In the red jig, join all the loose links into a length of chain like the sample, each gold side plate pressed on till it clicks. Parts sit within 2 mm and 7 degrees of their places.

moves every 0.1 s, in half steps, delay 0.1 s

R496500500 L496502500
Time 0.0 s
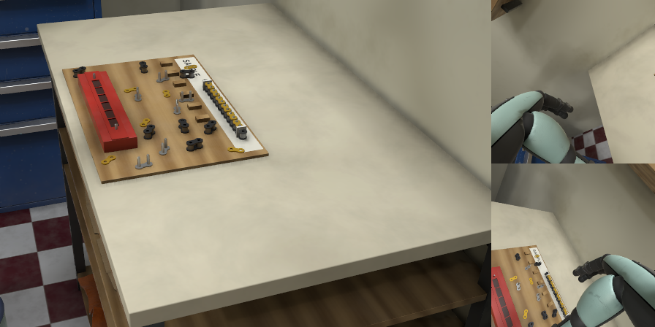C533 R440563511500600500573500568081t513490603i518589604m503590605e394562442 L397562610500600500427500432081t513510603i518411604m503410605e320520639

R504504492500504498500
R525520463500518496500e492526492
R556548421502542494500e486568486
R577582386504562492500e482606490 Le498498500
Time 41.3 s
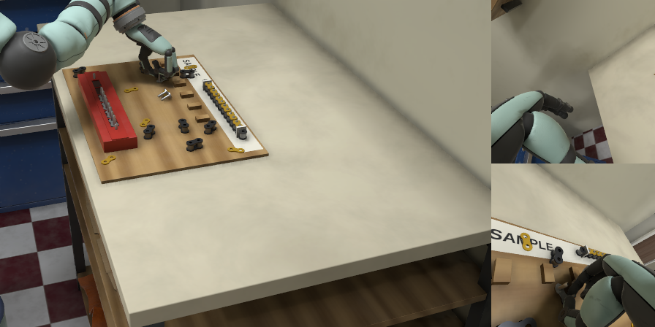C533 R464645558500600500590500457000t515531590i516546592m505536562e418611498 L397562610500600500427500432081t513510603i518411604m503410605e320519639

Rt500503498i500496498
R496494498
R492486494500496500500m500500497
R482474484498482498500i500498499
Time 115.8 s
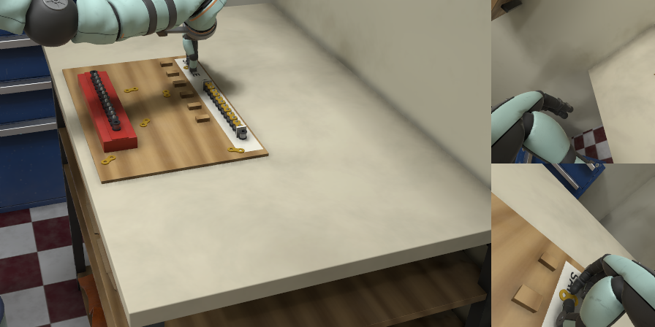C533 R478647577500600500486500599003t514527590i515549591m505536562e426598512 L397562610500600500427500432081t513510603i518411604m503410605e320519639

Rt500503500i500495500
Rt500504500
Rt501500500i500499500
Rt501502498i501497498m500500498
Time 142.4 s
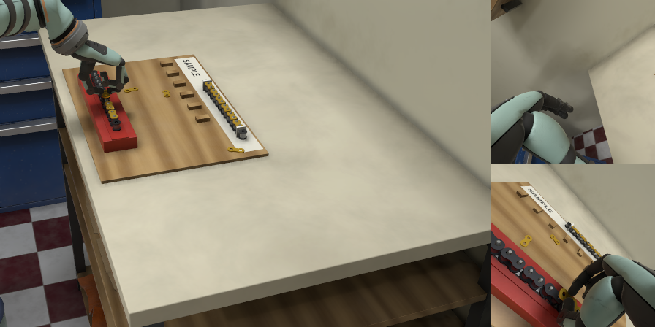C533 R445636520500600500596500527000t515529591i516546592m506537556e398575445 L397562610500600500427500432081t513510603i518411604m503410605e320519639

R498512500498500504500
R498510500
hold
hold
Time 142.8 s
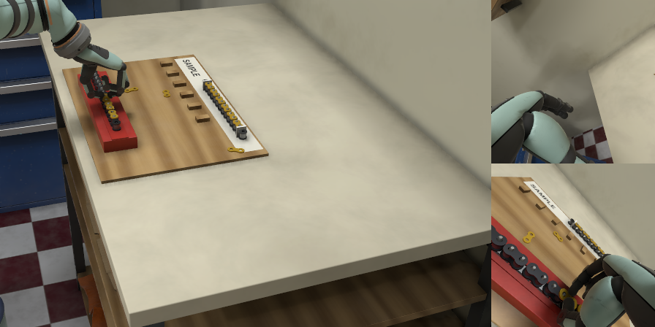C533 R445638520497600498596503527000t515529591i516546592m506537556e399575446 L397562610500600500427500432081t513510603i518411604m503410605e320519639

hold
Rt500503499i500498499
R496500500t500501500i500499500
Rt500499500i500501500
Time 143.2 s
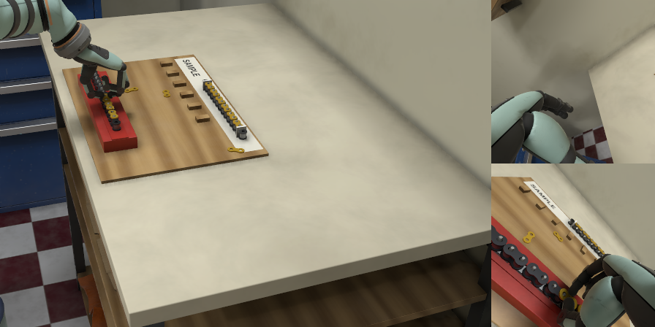C533 R445638520497600498596503527000t515529591i516546592m506537556e399575446 L397562610500600500427500432081t513510603i518411604m503410605e320519639

R498500500t500498500
Rt500497500i500503500
R498498500t500498500i499504500m500500502
R500492502t500494501i499508500m500500504
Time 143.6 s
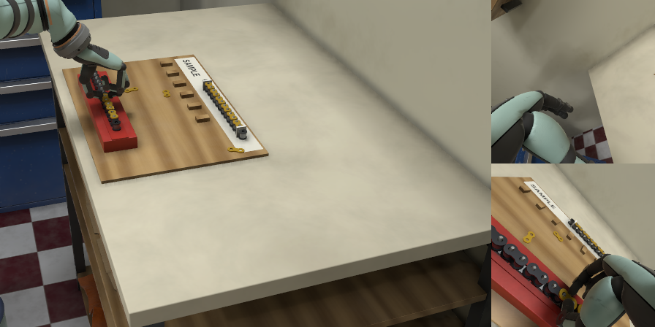C533 R445638520497600498596503527003t515527591i516548592m506537556e399575446 L397562610500600500427500432081t513510603i518411604m503410605e320519639

R502488506t500497500i499507500m500500505
R516490520m500500504
R533494537m500500503
R553500555502502498500
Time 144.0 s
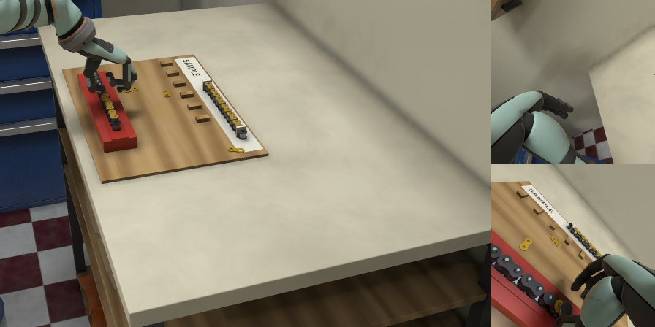C533 R448636523497600498596503527010t514523591i515555592m506537561e402573448 L397562610500600500427500432081t513510603i518411604m503410605e320519639

R568510570502504496500e553564563
R570520576502502496500e546592569
R564528573502502496500
R549530557
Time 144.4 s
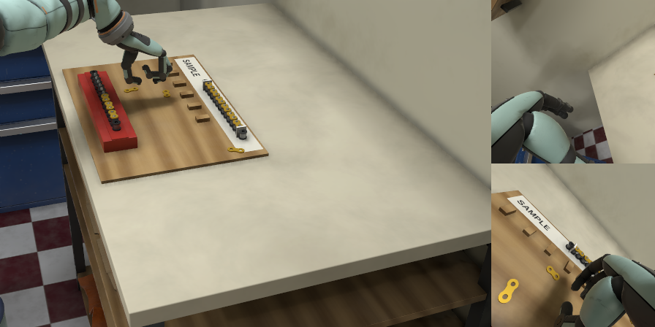C533 R462638538499600499597502525010t514523591i515555592m506537562e413584461 L398562610500600500427500432081t513510603i518411604m503410605e320519639

R531528539
R514522520
R502514506502500498500
hold
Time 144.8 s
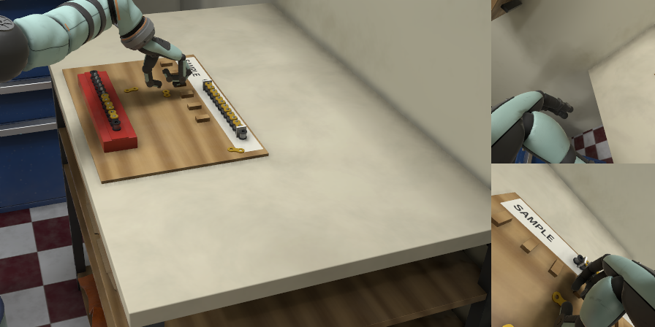C533 R469644545499600499597501524010t514523591i515555592m506537562e416595471 L397562610500600500427500432081t513510603i518411604m503410605e320519639

hold
R498502500
hold
hold
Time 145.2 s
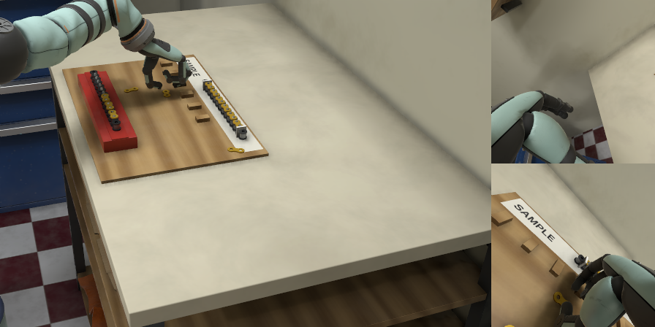C533 R469644545500600500597500524010t514523591i515555592m506537562e416595471 L397562610500600500427500432081t513510603i518411604m503410605e320519639

hold
R496508500500502500500
R496516500500504500500t500503500i500497500
R498516500t500505500i500495500
R498512500i500495500
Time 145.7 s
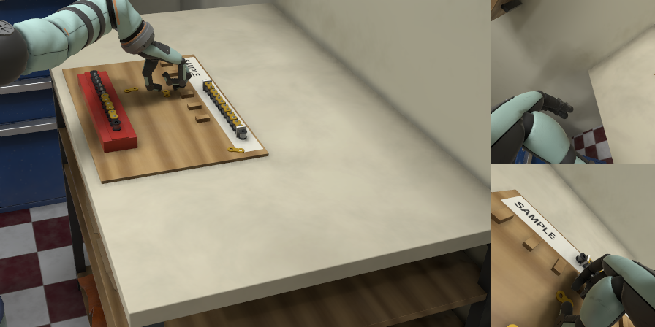C533 R469646545500600500597500523010t515524591i515555592m506537562e416597471 L397562610500600500427500432081t513510603i518411604m503410605e320519639

Ri500495500
R496502500i501495500
Rt500501500i501495500
R498502500t500501500i501495500
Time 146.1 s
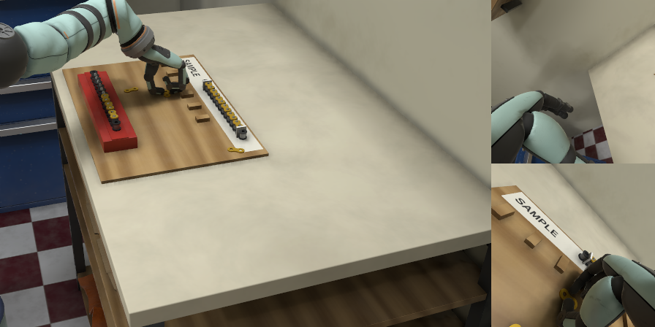C533 R469647545500600500597500523002t515528591i515549592m506537562e416597472 L397562610500600500427500432081t513510603i518411604m503410605e320519639

Rt500503500i500495500
Rt500500499i500499499
Rt500503498i500498498m500500499
Ri501497498m500500497
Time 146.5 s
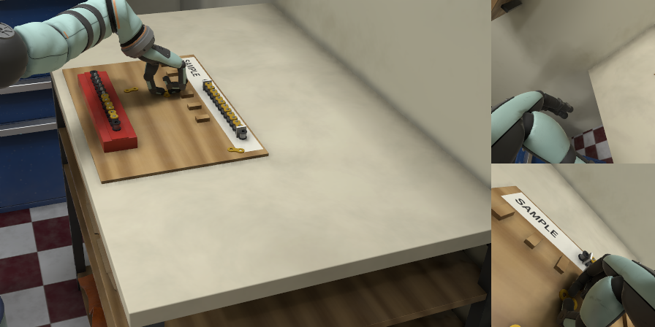C533 R469647545500600500597500523000t514528591i515546592m506537562e416597472 L397562610500600500427500432081t513510603i518411604m503410605e320519639

Rt501504498
Rm500500497
R496498500m500500497
R494494498
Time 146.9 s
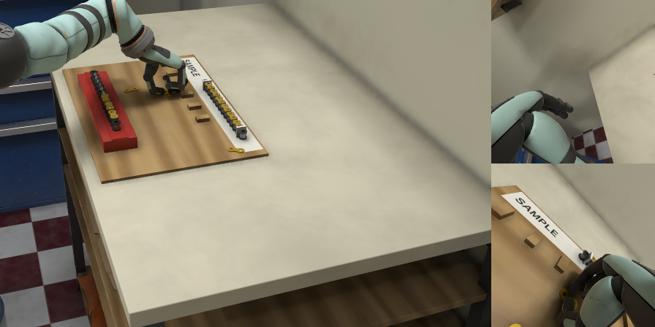C533 R469647545500600500597500523000t515529591i516546592m506537559e416597472 L397562610500600500427500432081t513510603i518411604m503410605e320519639

R488484492t500503499
R476472485500496500500
R457462475500494500500
R443458465500492500500
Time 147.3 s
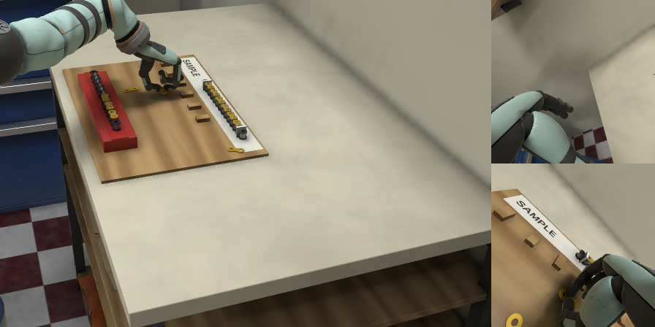C533 R466644543500600500597500524000t515528591i516546592m506537557e415594468 L397562610500600500427500432081t513510603i518411604m503410605e320519639

R433464458500490502500
R427472454500490502500
R431484456498490502500
R439494463498490502500
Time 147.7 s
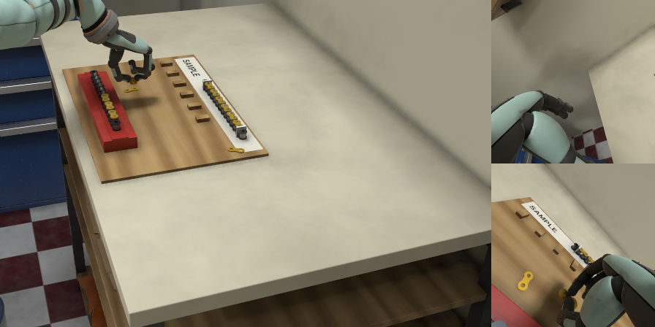C533 R453636534500600500595500530000t515528591i516546592m506537557e410579456 L397562610500600500427500432081t513510603i518411604m503410605e320519639

R451498473498494502500t500504498
R470500483498496502500m500500499
R484504490
R492506496t501503499
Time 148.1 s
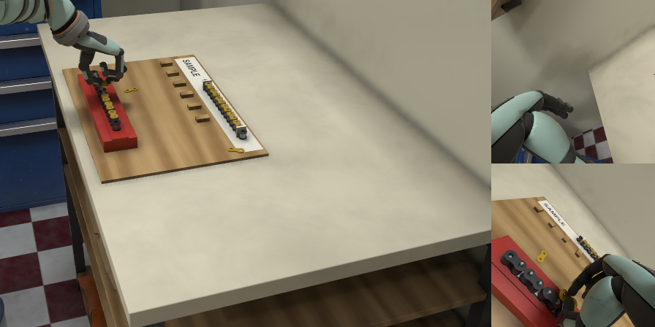C533 R442635528499600499594501535000t514529591i516546592m506537557e405569450 L397562610500600500427500432081t513510603i518411604m503410605e320519639

hold
R498502500m500500501
hold
hold
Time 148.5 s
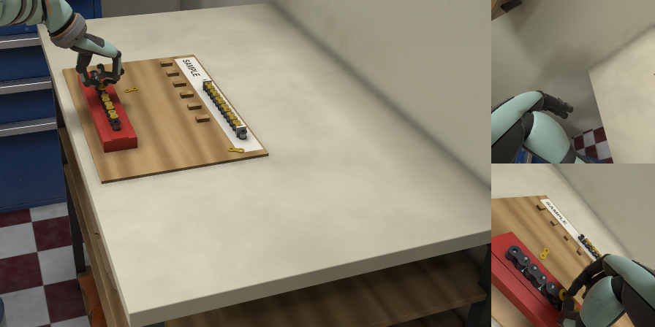C533 R442636528499600499593502536000t515528591i516546592m506537556e404570450 L397562610500600500427500432081t513510603i518411604m503410605e320519639

R500502498502500498500
R500506498502502498500
R498508500500502498500
R498508500
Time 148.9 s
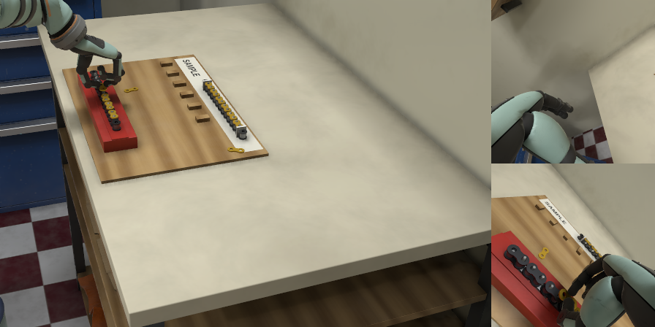C533 R442636527499600500594501535000t515528591i516546592m506537557e404571450 L397562610500600500427500432081t513510603i518411604m503410605e320519639

R498508500
R498506500
R498504500
hold
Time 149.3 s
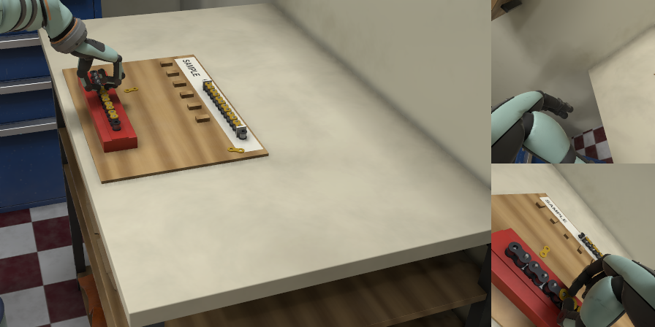C533 R442638528500600499594500535000t515528591i516546592m506537557e404572450 L397562610500600500427500432081t513510603i518411604m503410605e320519639

hold
Rt500501499i500499499
R496500500t500500501i500499500
Rt500499500i500501500
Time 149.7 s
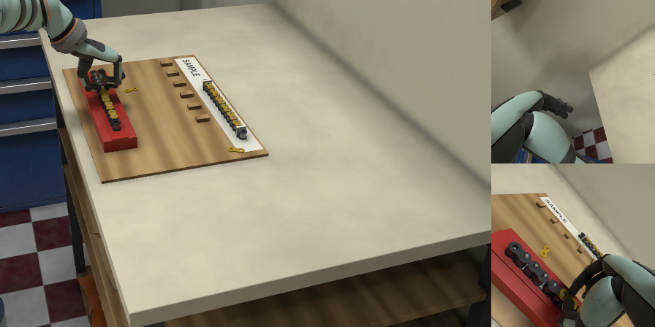C533 R442638528500600499594500535000t515528591i516546592m506537557e404572450 L397562610500600500427500432081t513510603i518411604m503410605e320519639

R498500500t500498500i500502500
Rt500497500i500503500
R498498500500498500500t500498500i499504500m500500502
R498494504500492500500t500494500i499508500m500500504
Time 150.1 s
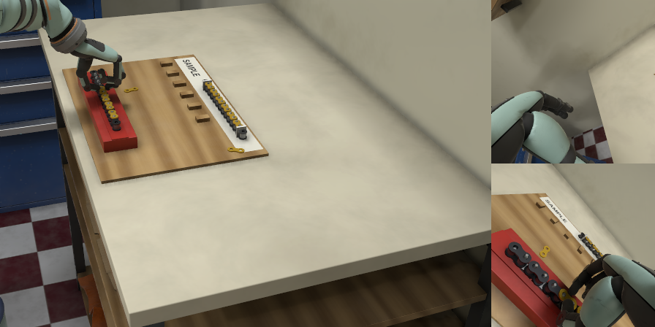C533 R442638528500600499594500535004t515526591i516548592m506537557e404572450 L397562610500600500427500432081t513510603i518411604m503410605e320519639

R500490508500482500500t500497500
R504490516500466500500i499505500m500500503
R509492524500450500500
R511498532500434500500
